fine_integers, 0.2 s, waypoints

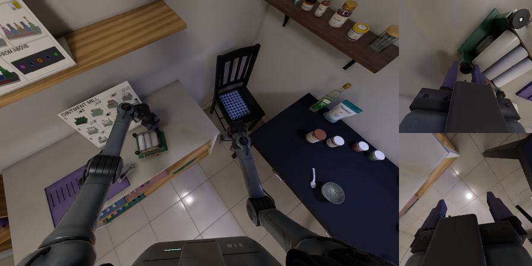R 469 -208 97, 0 0 -100, 0 -100 0, 94. L 582 264 113, 0 0 -100, -73 69 0, 34. Base. Camera 216 -3 921, 36 -2 -93, -6 -100 0
46867,-20779,9748,-31415,-1,0,9400,58211,26430,11256,12389,-28813,31,3400,0,0,0

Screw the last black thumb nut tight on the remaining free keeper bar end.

46853,-20791,9744,-31416,0,0,9400,58168,26464,11199,19216,-24796,37,3400,9,13,0
